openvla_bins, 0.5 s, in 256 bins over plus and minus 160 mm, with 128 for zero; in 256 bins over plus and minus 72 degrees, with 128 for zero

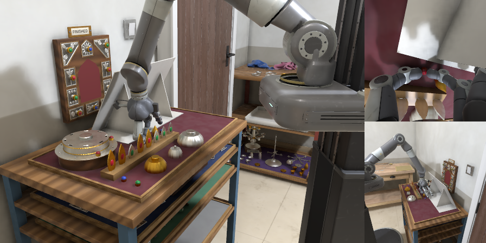R -144 61 1213, 4 85 52, 20 -52 83, 9, tips 0 -19 158, 30 115 164, 0 13 160, -30 114 165. Base. Camera 486, 0 -94 -34

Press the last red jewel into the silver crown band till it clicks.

131 91 107 127 123 127 0 128 130 128 128 119 133 128 125 126 128 118 133 128 128 128
